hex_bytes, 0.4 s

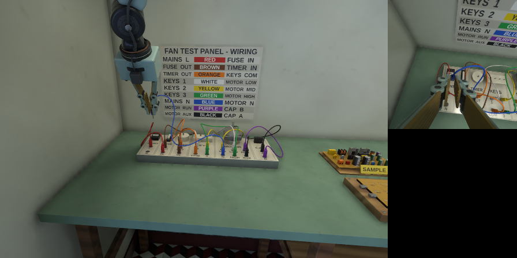R -163 220 784, 2 86 51, 100 2 -9, 11. Base. Camera 416, 0 36 93, 100 -1 0

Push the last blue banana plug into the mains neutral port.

3987A97987E97F77DBFFA800800800
